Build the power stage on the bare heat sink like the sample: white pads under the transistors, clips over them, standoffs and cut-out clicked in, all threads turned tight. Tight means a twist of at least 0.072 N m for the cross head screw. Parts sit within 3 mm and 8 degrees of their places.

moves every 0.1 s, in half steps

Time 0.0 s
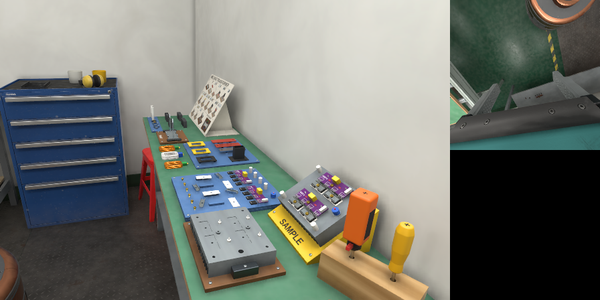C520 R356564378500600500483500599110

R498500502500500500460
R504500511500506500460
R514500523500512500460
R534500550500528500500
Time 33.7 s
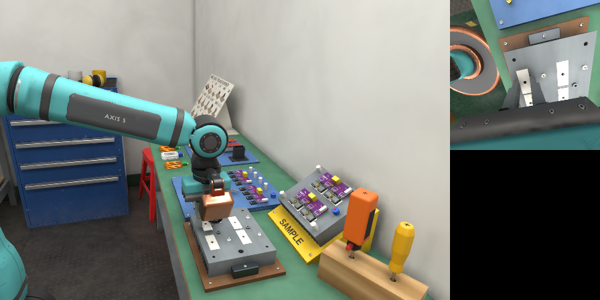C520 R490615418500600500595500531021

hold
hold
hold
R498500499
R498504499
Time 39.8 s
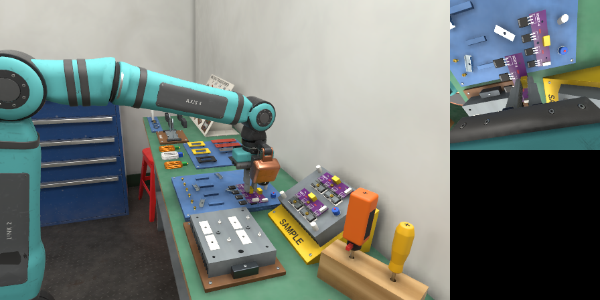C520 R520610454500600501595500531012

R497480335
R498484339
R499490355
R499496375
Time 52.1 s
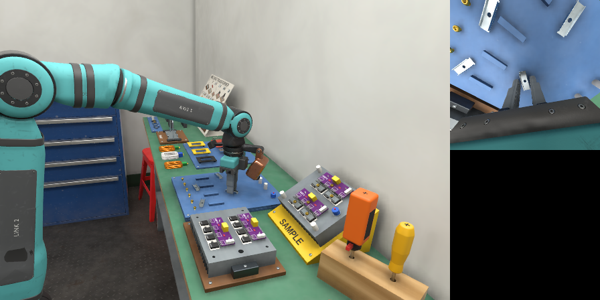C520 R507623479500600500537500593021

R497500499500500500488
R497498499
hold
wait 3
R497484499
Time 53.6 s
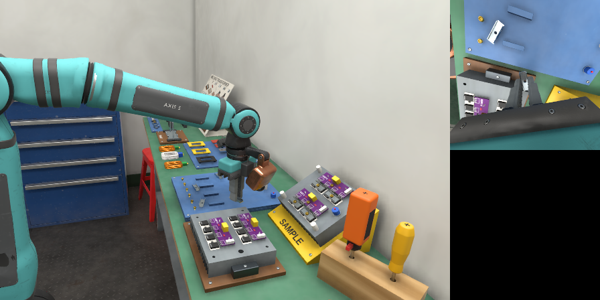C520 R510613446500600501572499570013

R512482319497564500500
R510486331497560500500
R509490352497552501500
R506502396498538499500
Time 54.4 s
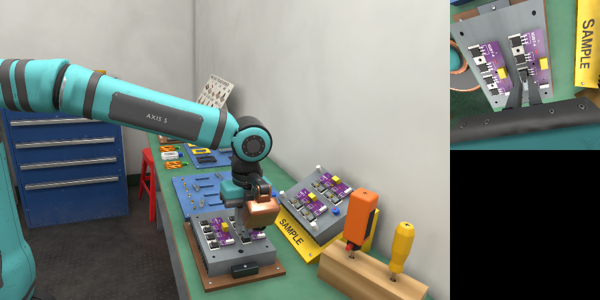C520 R513612409500600500595500531013

hold
R498500499
R498504499
R499506497
R498508499
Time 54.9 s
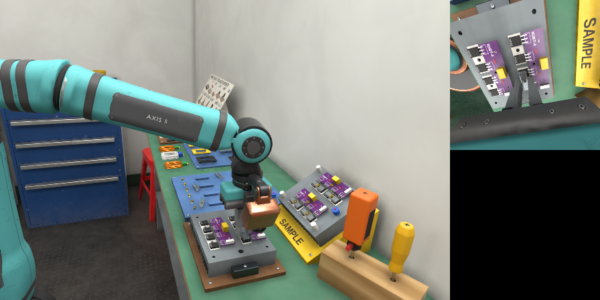C520 R513613409500600500595500531013

hold
R496502499
hold
hold
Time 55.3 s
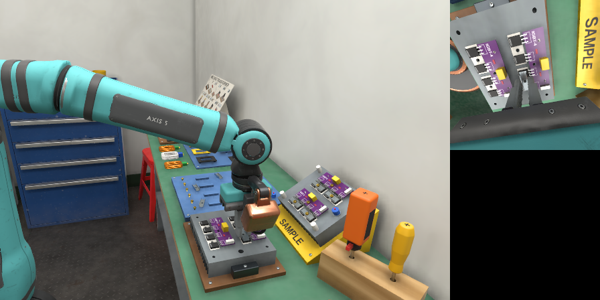C520 R513614409500600500595500531013

R498498499500498500510
R498498499500498500507
hold
hold
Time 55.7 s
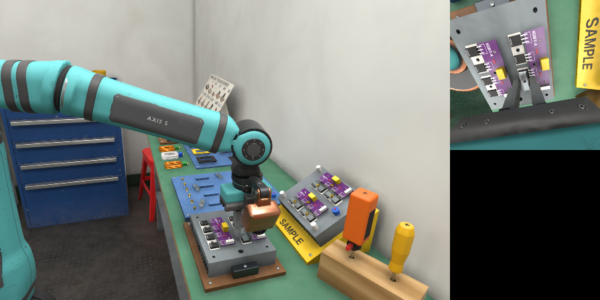C520 R513614409500600500595500532020

R498490499
R498478499
R484470518500504500500
R458472549500510500500
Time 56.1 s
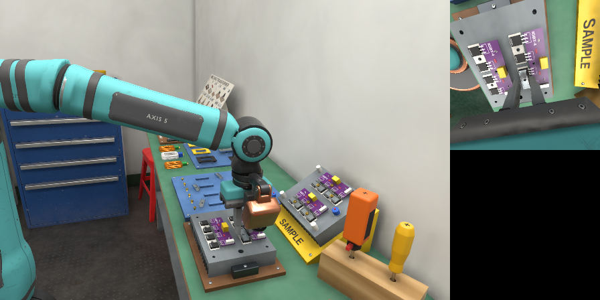C520 R513612409500600500595500531020

R430484586500516500500
R408500616500520500500
R394514632500524500495
R389522639500524500500
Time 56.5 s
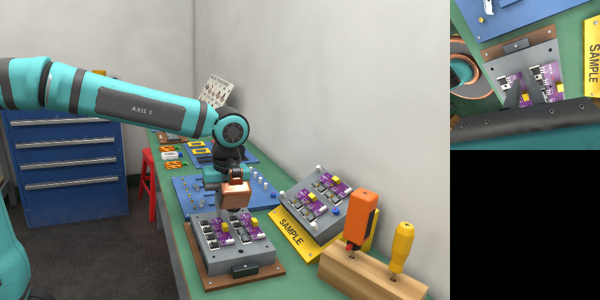C520 R502611423500600500597500523020

R392524635502524500500
R400524623502522500500
R422526596502518500500
R449528563
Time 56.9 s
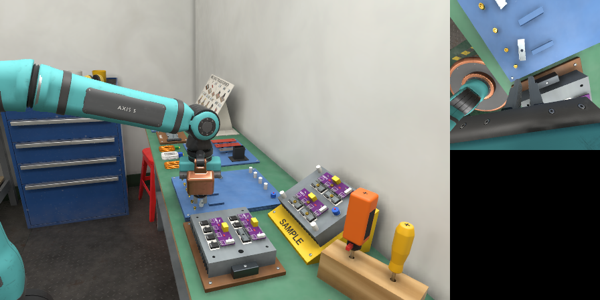C520 R483615448501600499600500507015

R474522532
R487514511
hold
hold
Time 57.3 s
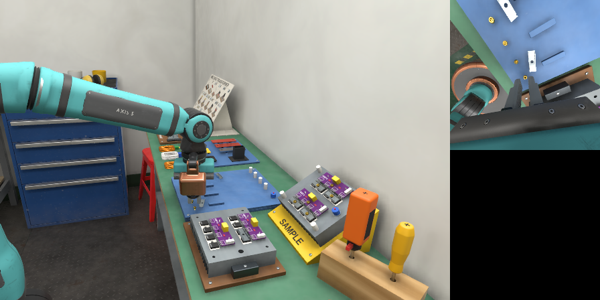C520 R479619452500600500600500506015

hold
R500512500
R500526500500502500500
R500530500
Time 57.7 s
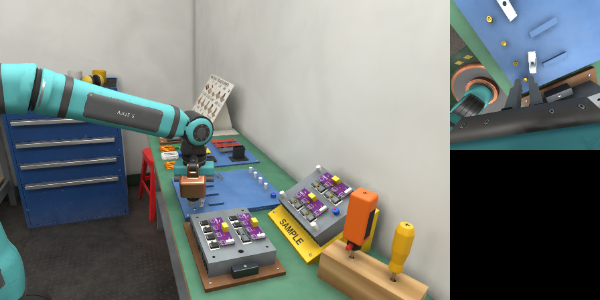C520 R479621452500600500600500505015

R500520500
hold
R498502500500500500491
hold
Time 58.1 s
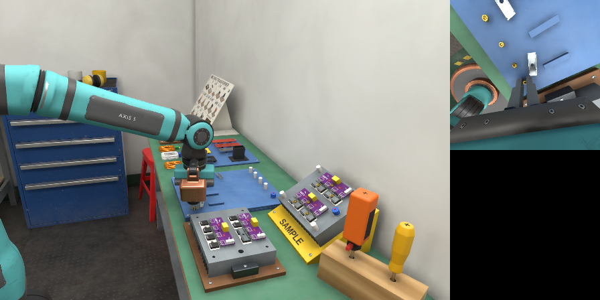C520 R480623452500600500600500505008

hold
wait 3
R498482498
R502464494
R515448475500496500500
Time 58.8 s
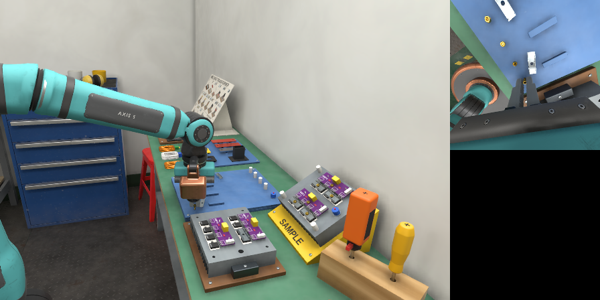C520 R480620452500600500600500505008

R534444452500492500500
R558444421500486500500
R577450399500482500500
R588458385500480500500
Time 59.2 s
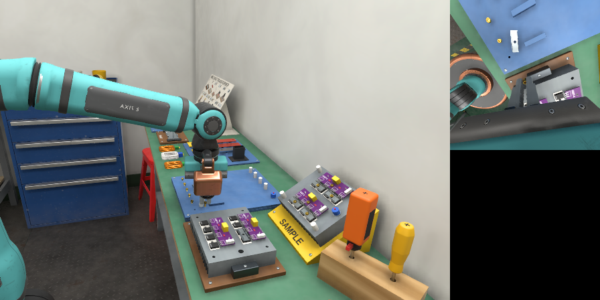C520 R490611439500600500599500513008

R593468378500478500500
R593474378500478498500
R589478380498480498500
R579488392498482498500
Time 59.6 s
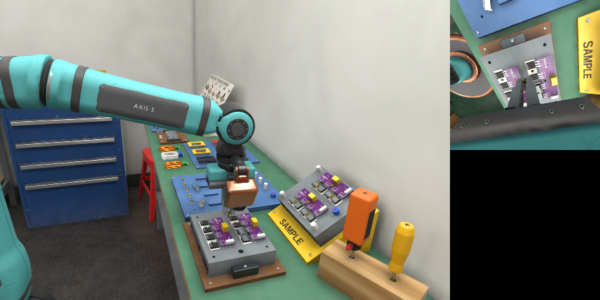C520 R506607418500600501597500525008

R566498409498484500500
R541512443
R519520472
R502518492
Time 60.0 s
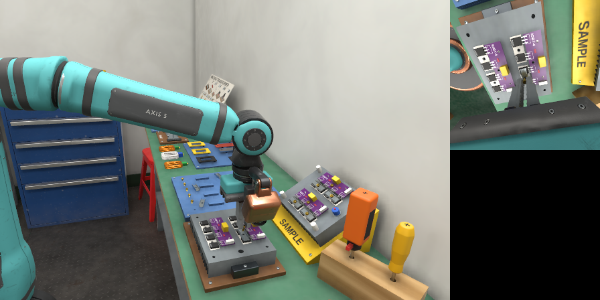C520 R513609409499600500595500531008

hold
hold
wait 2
R498500499
R500502500
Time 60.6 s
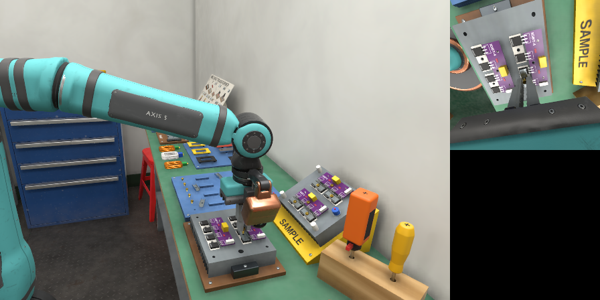C520 R513610409500600500595500531008

R500504500
R498504499
R498506499
R496508499
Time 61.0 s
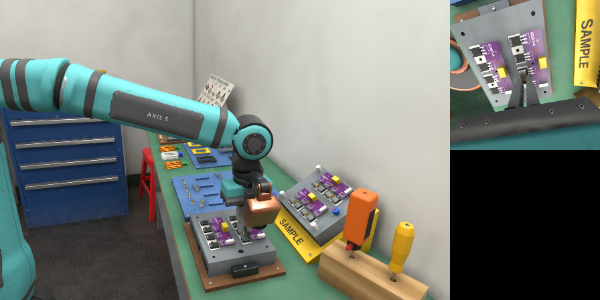C520 R513611409500600500595500531008

R498508499
R498506499
hold
hold
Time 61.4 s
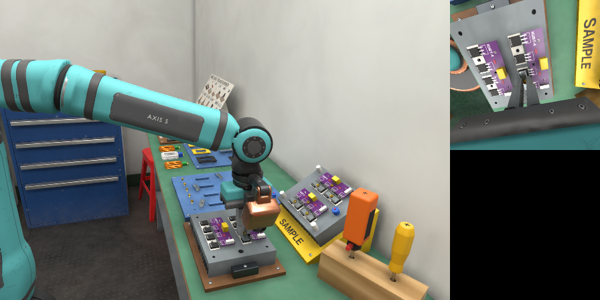C520 R513613409500600500595500531008

R498498499500500500506
hold
hold
hold
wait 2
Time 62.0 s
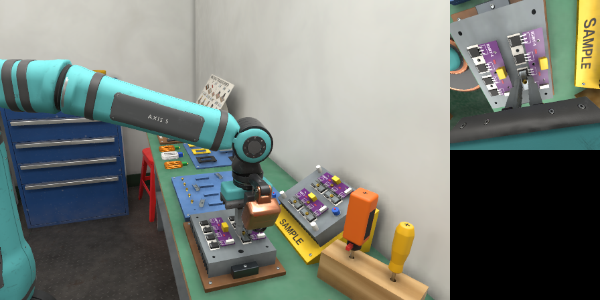C520 R513613409499600500595501531014

R498484499
R496474505
R491472541501498498500
R483482585501496498500
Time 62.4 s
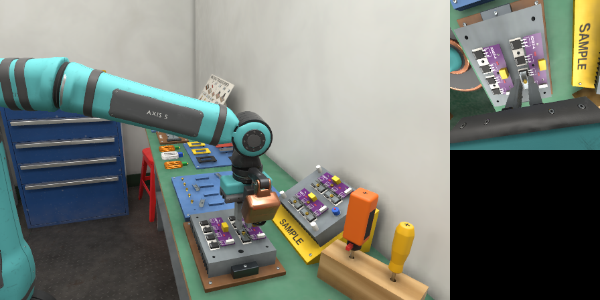C520 R513610412500600500595500531014

R476496631500494500500
R471506657500492500508
R467510670500492500500
R465510676502492501500
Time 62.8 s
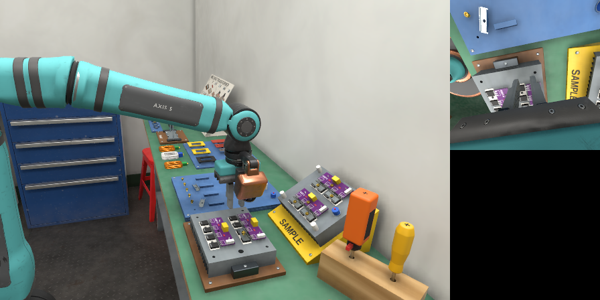C520 R508611438500600499594500535022

R466510677502492501500
R466510678502492501500
R466512678502492501500
R466510678503492499500
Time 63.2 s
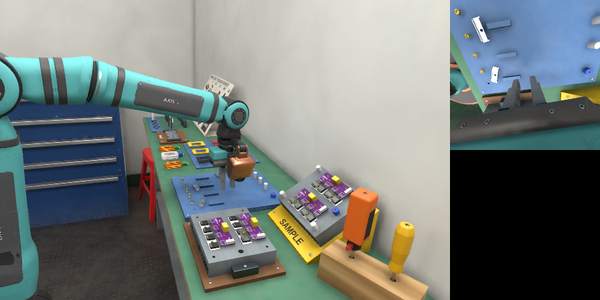C520 R503613465500600499592501539022

R466512677503492499500
R467512675502492501500
R468512661502492501500
R474512640502494501500
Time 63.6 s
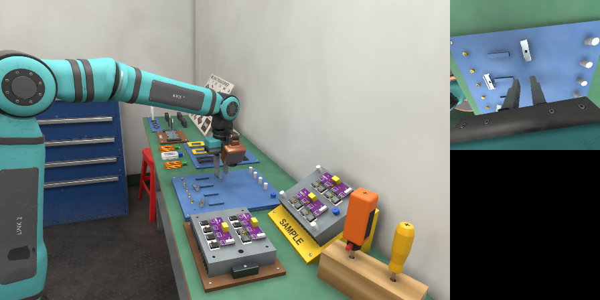C520 R498615497500600499590500544022

R480516597
R487520558502496501500
hold
R495506509
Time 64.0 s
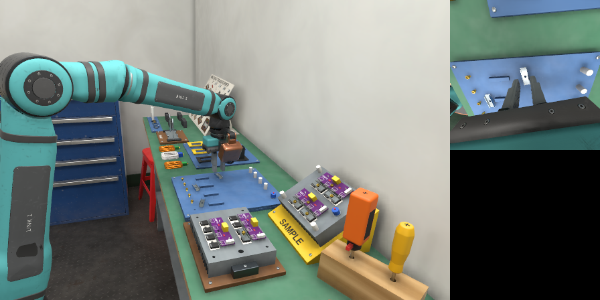C520 R496618508500600499589501546022

hold
hold
hold
R500514500
R500528500
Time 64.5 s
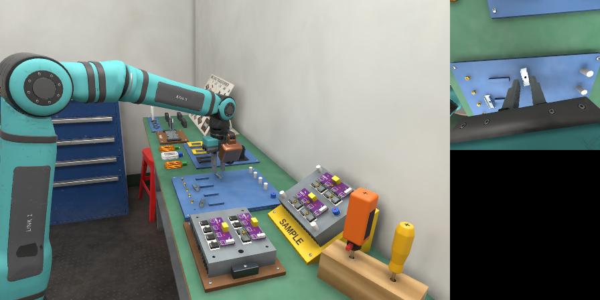C520 R496619508500600500589500546022

R500530500
R498520499
hold
R498502499501500498488
